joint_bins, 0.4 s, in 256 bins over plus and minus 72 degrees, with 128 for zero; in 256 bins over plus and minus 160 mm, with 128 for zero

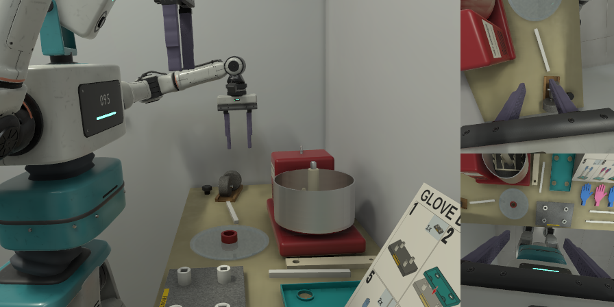R joints 153 0 -103 74 -27 98 -109, 300 56 1285, 0 0 -100, 0 -100 0, 128. L joints 98 89 -86 94 91 -101 -81, 373 541 1016, 1 -1 -100, -100 -6 0, 56. Torso joints 384. Base. Camera 475 -790 1281, -10 97 -22, 99 9 -5

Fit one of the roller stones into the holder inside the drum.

128 128 128 128 128 128 128 255 121 142 124 124 125 139 102 112 128 128 128 128
